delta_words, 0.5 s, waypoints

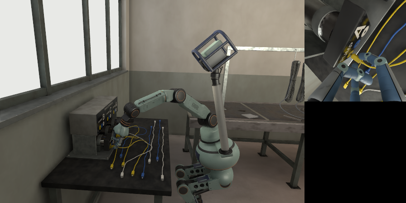R -220 543 1061, -43 90 1, 90 43 -3, 29, tips 0 29 102, 17 9 148, -18 9 147. Base. Camera 599, 1 24 97, 100 -3 0

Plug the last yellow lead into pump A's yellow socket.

R right 12 down 4 away 3 cw 1 tipleft 6 close 1t500500501i500500499m501500500 B500500500
